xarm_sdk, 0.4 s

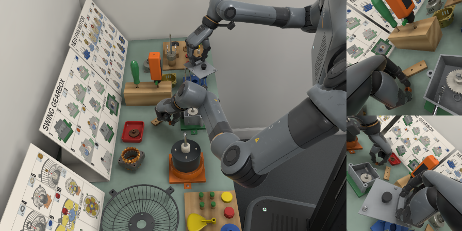R 504 -272 164, -3 4 -100, 80 60 0, 11, tips 17 28 123, 26 69 125, 6 42 119, -14 43 57. L 564 -39 44, 1 0 -100, -94 33 -1, 1, tips 17 -33 123, 24 -58 125, 6 -44 67, -13 -41 59. Base. Camera 275 794 933, 22 -68 -70, -96 -26 -6
right.set_servo_cartesian([504.3, -272.2, 163.6, 180.0, -3.0, 127.0])
right.set_gripper_position(98)
right.move_thumb(16.6, 28.2, 123.3)
right.move_index(25.6, 69.4, 124.7)
right.move_middle(5.6, 42.1, 118.5)
right.move_ring(-13.6, 42.8, 56.5)
left.set_servo_cartesian([564.3, -39.3, 43.6, -179.3, 0.1, -109.3])
left.set_gripper_position(7)
left.move_thumb(17.0, -33.4, 123.1)
left.move_index(24.4, -57.6, 125.1)
left.move_middle(5.6, -43.9, 66.9)
left.move_ring(-13.4, -41.5, 59.4)
base.move(0.0, 0.0, 0.0)

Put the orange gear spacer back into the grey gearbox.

right.set_servo_cartesian([504.0, -271.8, 164.3, 180.0, -3.0, 127.0])
right.set_gripper_position(0)
right.move_thumb(21.1, 50.2, 116.3)
right.move_index(23.5, 47.2, 117.8)
right.move_middle(5.6, 41.9, 118.5)
right.move_ring(-13.5, 42.9, 56.4)
left.set_servo_cartesian([549.4, -54.5, 92.1, -179.4, 0.1, -109.3])
left.set_gripper_position(3)
left.move_thumb(18.0, -36.4, 122.2)
left.move_index(24.4, -54.5, 124.1)
left.move_middle(5.6, -43.9, 67.9)
left.move_ring(-13.4, -41.5, 60.8)
base.move(-0.1, 0.0, 0.0)
